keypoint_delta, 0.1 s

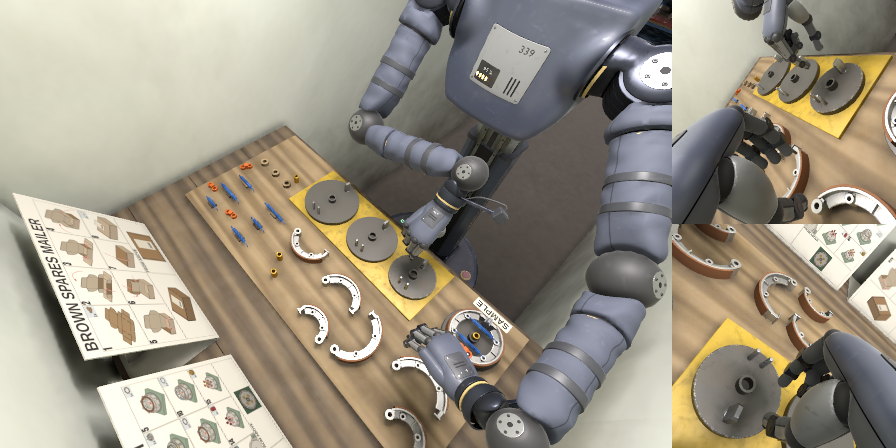R 228 693 383, 0 100 0, -75 0 -66, 16, tips 15 25 124, 15 69 126, 6 43 74, -10 40 66, -22 40 59. L 202 657 133, -17 97 17, 24 21 -95, 40, tips 15 -19 124, 21 -74 126, 4 -74 125, -12 -75 122, -27 -77 109. Base. Camera 800, 3 83 55, 100 -3 0

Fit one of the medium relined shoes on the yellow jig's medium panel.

R488497502503500503497500498t500500500i500500500m500500500r500500500l500500500 L500500501502501495499499503t500500500i500500500m500500500r500501500l500500500 B500500500
